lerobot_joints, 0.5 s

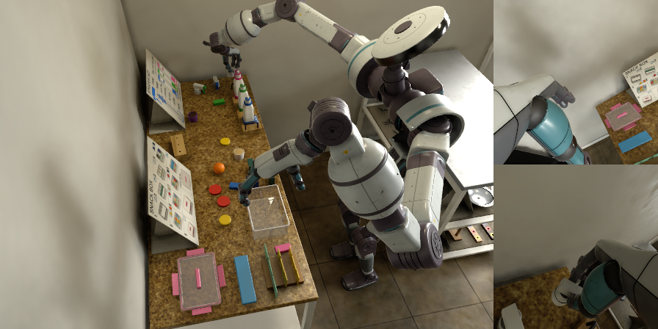R joints -40 122 7 60 106 -76 132, 544 -892 123, 0 -1 -100, -80 -60 1, 15, tips 21 40 153, 34 76 155, 8 76 154. L joints 108 58 -34 96 71 -112 24, 664 447 633, 0 0 -100, -100 0 0, 119, tips 21 14 152, 30 -130 154, 6 -130 154. Torso joints 494. Base. Camera 839 1047 1398, -12 -67 -73, -98 21 -3
{"right_j1.pos": -39.9, "right_j2.pos": 122.2, "right_j3.pos": 7.2, "right_j4.pos": 60.0, "right_j5.pos": 106.5, "right_j6.pos": -76.0, "right_j7.pos": 131.5, "right_grip.pos": 13, "right_thumb_x.pos": 21.3, "right_thumb_y.pos": 39.9, "right_thumb_z.pos": 152.9, "right_index_x.pos": 33.9, "right_index_y.pos": 75.6, "right_index_z.pos": 154.5, "right_middle_x.pos": 7.9, "right_middle_y.pos": 75.8, "right_middle_z.pos": 154.2, "left_j1.pos": 108.3, "left_j2.pos": 58.0, "left_j3.pos": -33.9, "left_j4.pos": 95.8, "left_j5.pos": 71.0, "left_j6.pos": -111.6, "left_j7.pos": 24.1, "left_grip.pos": 100, "left_thumb_x.pos": 21.4, "left_thumb_y.pos": 13.5, "left_thumb_z.pos": 151.9, "left_index_x.pos": 29.9, "left_index_y.pos": -129.6, "left_index_z.pos": 153.6, "left_middle_x.pos": 5.8, "left_middle_y.pos": -130.1, "left_middle_z.pos": 154.5, "t1.pos": 494.4, "forward.pos": 0.0, "left.pos": 0.0, "turn_left.pos": 0.0}

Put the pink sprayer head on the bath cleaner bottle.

{"right_j1.pos": -15.2, "right_j2.pos": 121.1, "right_j3.pos": -5.2, "right_j4.pos": 81.5, "right_j5.pos": 92.8, "right_j6.pos": -74.1, "right_j7.pos": 128.4, "right_grip.pos": 1, "right_thumb_x.pos": 25.5, "right_thumb_y.pos": 74.3, "right_thumb_z.pos": 138.5, "right_index_x.pos": 30.8, "right_index_y.pos": 56.6, "right_index_z.pos": 147.5, "right_middle_x.pos": 7.2, "right_middle_y.pos": 57.9, "right_middle_z.pos": 145.4, "left_j1.pos": 108.1, "left_j2.pos": 58.1, "left_j3.pos": -33.9, "left_j4.pos": 95.8, "left_j5.pos": 71.0, "left_j6.pos": -111.6, "left_j7.pos": 24.1, "left_grip.pos": 100, "left_thumb_x.pos": 21.4, "left_thumb_y.pos": 13.5, "left_thumb_z.pos": 151.9, "left_index_x.pos": 29.9, "left_index_y.pos": -129.6, "left_index_z.pos": 153.6, "left_middle_x.pos": 5.8, "left_middle_y.pos": -130.1, "left_middle_z.pos": 154.5, "t1.pos": 495.0, "forward.pos": 0.1, "left.pos": 0.0, "turn_left.pos": 0.0}
